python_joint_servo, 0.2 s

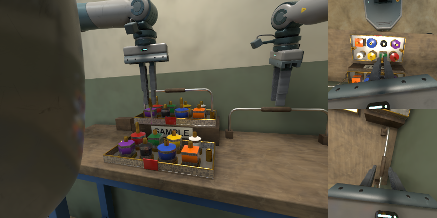R joints 95 63 -90 95 -94 86 -52, 643 -466 156, 17 -2 -99, 98 -10 17, 46. L joints 105 11 -95 107 103 -84 99, 497 -46 188, 0 0 -100, -8 100 0, 11. Torso joints 675. Camera 30 -207 256, 95 24 -20, 23 -97 -6
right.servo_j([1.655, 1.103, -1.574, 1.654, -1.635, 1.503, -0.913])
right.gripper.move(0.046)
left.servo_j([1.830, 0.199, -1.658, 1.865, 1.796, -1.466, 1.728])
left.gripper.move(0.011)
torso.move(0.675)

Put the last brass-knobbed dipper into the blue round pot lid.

right.servo_j([1.654, 1.103, -1.574, 1.654, -1.636, 1.501, -0.912])
left.servo_j([1.829, 0.092, -1.660, 1.896, 1.791, -1.426, 1.860])
left.gripper.move(0.000)
